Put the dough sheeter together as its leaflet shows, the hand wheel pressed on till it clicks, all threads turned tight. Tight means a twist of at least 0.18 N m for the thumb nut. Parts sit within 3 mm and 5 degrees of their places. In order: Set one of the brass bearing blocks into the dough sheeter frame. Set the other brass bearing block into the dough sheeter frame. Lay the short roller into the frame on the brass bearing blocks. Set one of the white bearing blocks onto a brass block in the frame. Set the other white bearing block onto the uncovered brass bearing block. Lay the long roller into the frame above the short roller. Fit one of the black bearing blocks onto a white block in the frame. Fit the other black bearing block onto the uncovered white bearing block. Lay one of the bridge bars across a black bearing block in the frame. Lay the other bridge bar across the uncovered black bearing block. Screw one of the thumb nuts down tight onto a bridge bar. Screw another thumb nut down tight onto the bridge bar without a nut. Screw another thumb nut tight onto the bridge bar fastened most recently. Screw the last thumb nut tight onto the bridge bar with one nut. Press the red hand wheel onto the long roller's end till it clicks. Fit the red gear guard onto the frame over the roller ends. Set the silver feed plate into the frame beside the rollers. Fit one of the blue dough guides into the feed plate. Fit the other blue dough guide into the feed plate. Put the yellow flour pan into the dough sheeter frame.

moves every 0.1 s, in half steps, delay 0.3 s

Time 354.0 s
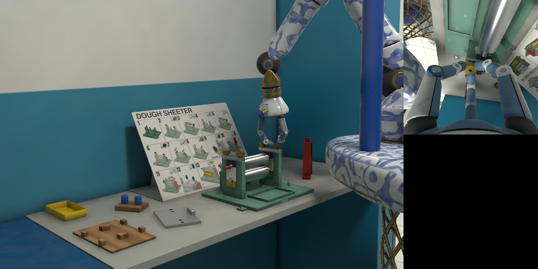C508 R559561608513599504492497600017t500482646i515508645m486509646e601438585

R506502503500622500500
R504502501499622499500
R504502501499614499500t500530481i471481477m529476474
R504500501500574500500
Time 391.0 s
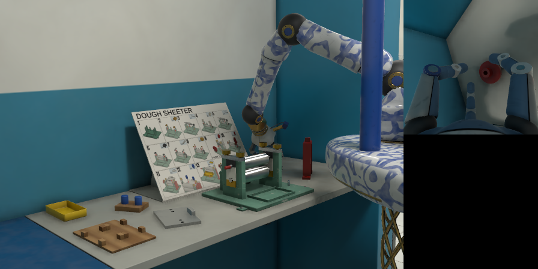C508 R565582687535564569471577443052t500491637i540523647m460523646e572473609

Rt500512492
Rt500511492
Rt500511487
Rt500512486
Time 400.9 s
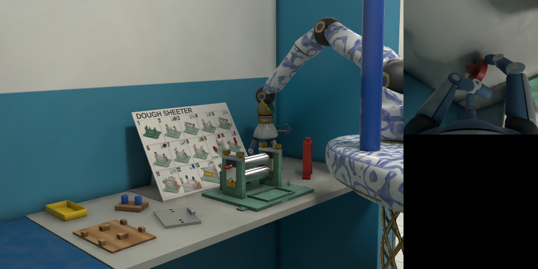C508 R560591680501600501456501410053t500528603i535517648m466517648e608474644

hold
R500466500
R500428497
R494394483500502500500
R487384465500504500500
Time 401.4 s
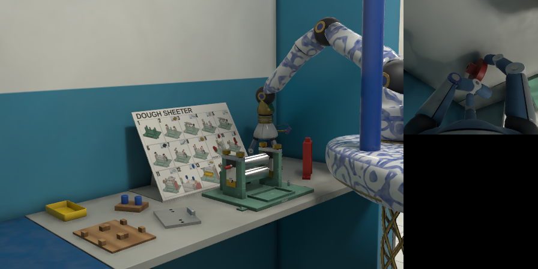C508 R560590681501600501456501410053t500528603i534517648m466517648e609472644

R471394438500506500500
R460414413499510499500
R449440393497512500500
R444460383497512500500
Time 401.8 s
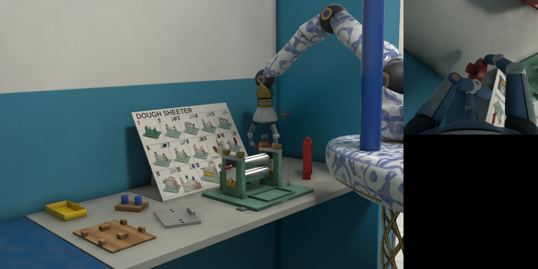C508 R559570676500600501454501411054t500528603i534517648m466517648e612458635

R443472379499512499500
R444476377499512499500
R444478380499512501500
R444476377499512501500
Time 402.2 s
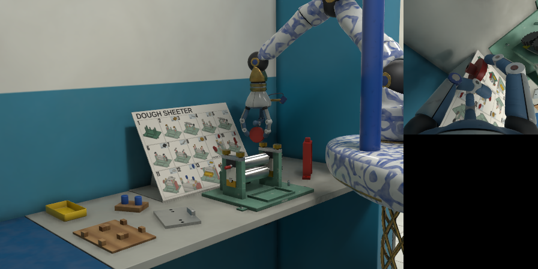C508 R546558651501600501446501416054t500528603i534517648m466517648e607450622

R443476379499514499500
R443478379499514499500
R444476380499512501500
R444476380499512501500
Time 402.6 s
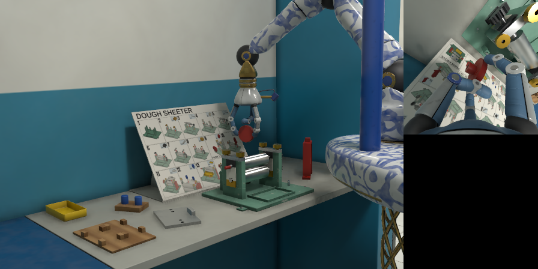C508 R535553626501600501438502421054t500528603i534517648m466517648e601446611

R444480380497512500500
R444488380497512500500
R446510381499512501500
R450538391500512500500
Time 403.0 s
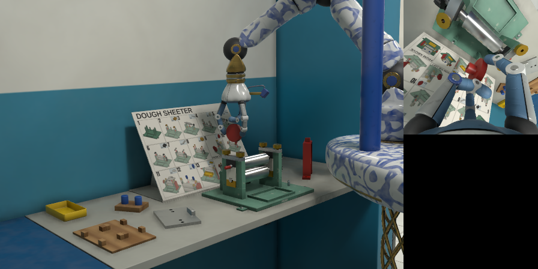C508 R524549604501600501432501426054t500528603i534517648m466517648e593446602

R461576420500508500500
R476600451499504501500
R490596479
R497572494
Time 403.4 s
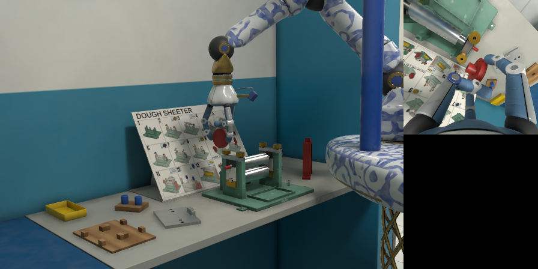C508 R514554581502600501426502432053t500528603i534517648m466517648e581454593

R501540501
hold
hold
hold
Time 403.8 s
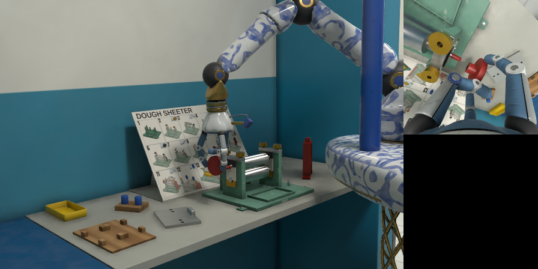C508 R511571576502600501426502433054t500528603i534517648m466517648e574461592

hold
hold
hold
hold
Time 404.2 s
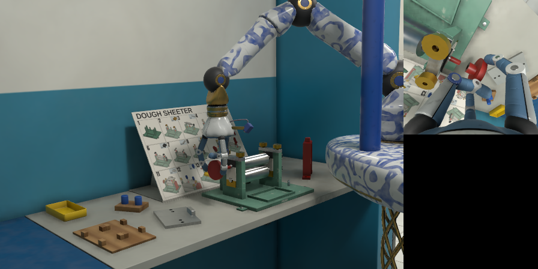C508 R511572576501600500426501433054t500528603i534517648m466517648e574461593

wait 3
R510498507504502496500
R517498514508502491500
R514498511507502493500
hold
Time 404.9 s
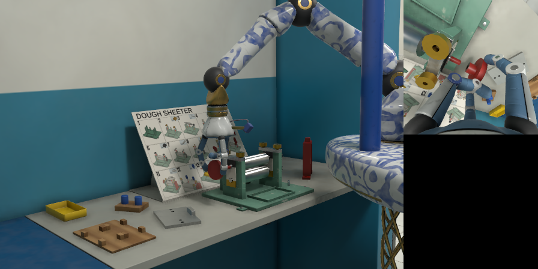C508 R513572577503600502425504434053t500528603i534517648m466517648e574461592

hold
hold
hold
R503498503
R509498506
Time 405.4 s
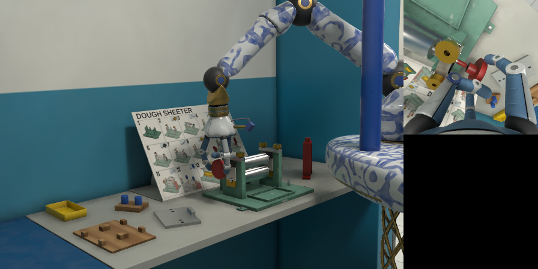C508 R514572578505600504425507434054t500528603i534517648m466517648e574461591

R510500507
R510500507
R509498508
R509498508
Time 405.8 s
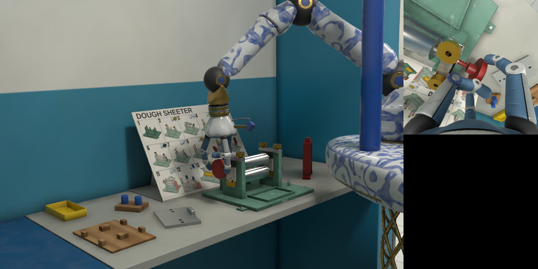C508 R515572579505600504425507434054t500528603i534517648m466517648e575460592

R509500508
R507500507
R507498507
R507498507
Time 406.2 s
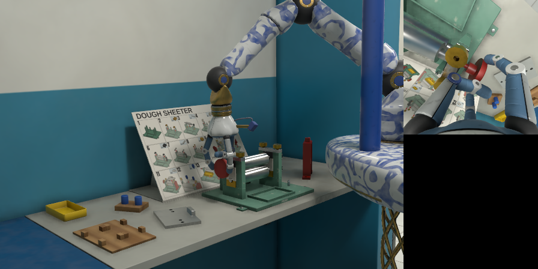C508 R517572581505600504425507434053t500528603i534517648m466517648e576459593

R506498506
hold
hold
hold
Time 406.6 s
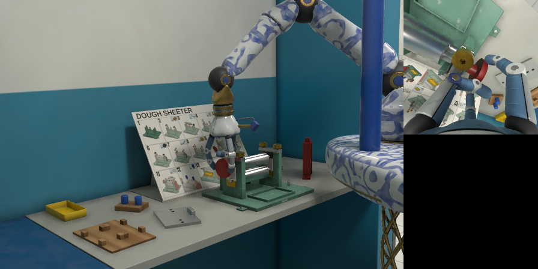C508 R518572582505600504425507434055t500528603i535519648m466518649e577458593

hold
R501500499
R500500497499500499500
R496498496
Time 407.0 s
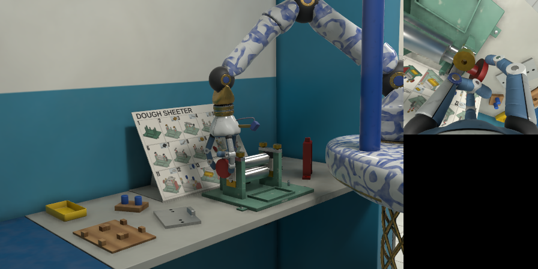C508 R518572582505600504425507434055t500528603i535519648m466519649e577458593

R494498494
hold
hold
hold
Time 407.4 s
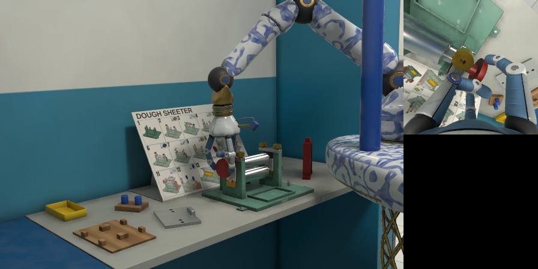C508 R517572581506600504425507434054t500528603i534518648m466517649e576459593

hold
Ri511506500m489506500
Ri512507500m488507500
Ri513508501m487508501
Ri507505499m493505499
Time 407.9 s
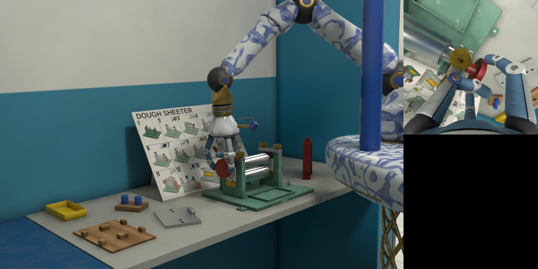C508 R517572581506600504425507434055t500528603i535518648m465517649e576459593

Ri499501499m500502499
Ri496500498m503500498
Ri496499499m504500499
Rm502500499
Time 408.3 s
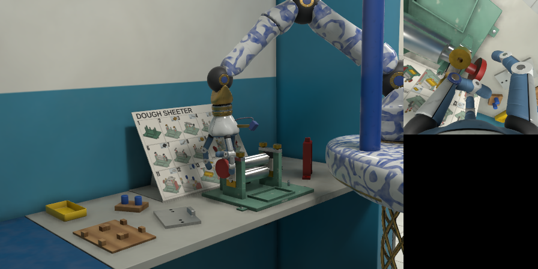C508 R517572581506600504425507434072t500528603i546525648m454525648e576459593

Rm501500499
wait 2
R500476500
R500454500
R503440500
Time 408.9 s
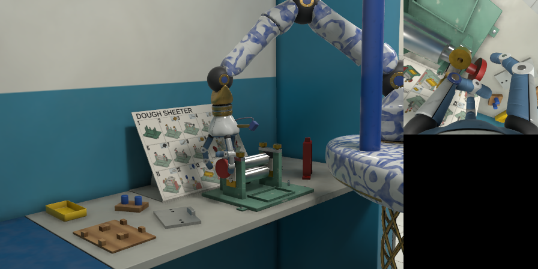C508 R517572581506600504425507434068t500528603i543524647m458524647e576459593

R501442499
R500462500
hold
hold
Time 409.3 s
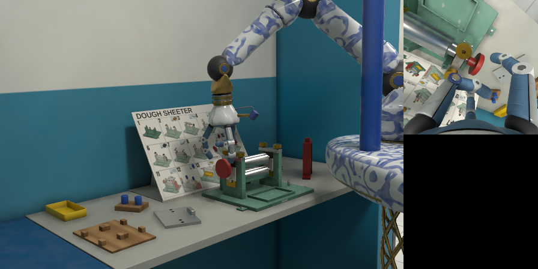C508 R517561581505600504425506434068t500528603i543524647m458524647e580454593

R500500500
R503494503t500489518i497499500m503499500
R511474511500504500500t500451543i493496500m507496500
R527454527500510500500t500451540i490494500m510494500
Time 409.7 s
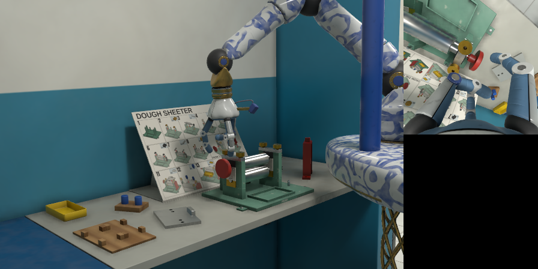C508 R517559581506600504425507434068t500528603i543524647m458524647e581454593

R554462553499522501500i490494500m510494500
R578484580499532501500i489494500m510494500
R591500596499536501500i489494500m511494500
R595502597500538500500i489494500m511494500
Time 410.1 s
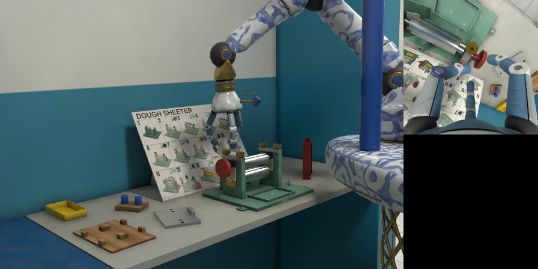C508 R523553586505600503420506440048t500481645i534519647m466519647e588448594

R594502596500538500500t500502499i498499499m501499499
R594502596500538500500t500506498i495497497m504498498
R594504596500536500500t500499500i497498500m504498500
R594504596500538500500t500502500i494496499m506497499
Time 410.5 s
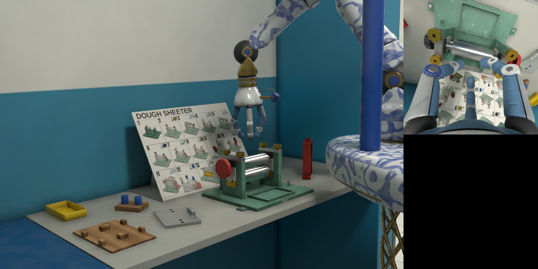C508 R542553606504600501407504464034t500478646i523513647m477513647e603440598

R592502594500538500500t500505497i490494496m511494496
R594502596501538501500t500498501i500500501m500500501
R594502593501536501500i502502502m498501502
R594502596501536501500i504503503
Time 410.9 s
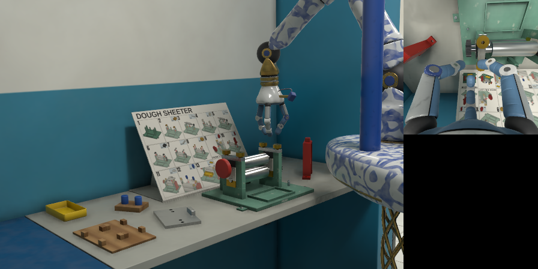C508 R561554626503600499401503490023t500481645i517510645m482510645e614436601

R592502594500536500500
R587504589500534500500
R568512568503528500500
R543518542503518500500
